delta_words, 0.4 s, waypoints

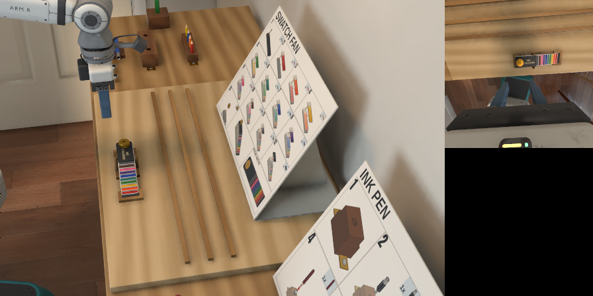R -252 844 1233, 0 100 0, 21 0 -98, 44. Camera 1003, 0 61 79, 100 0 0

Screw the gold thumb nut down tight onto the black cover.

done
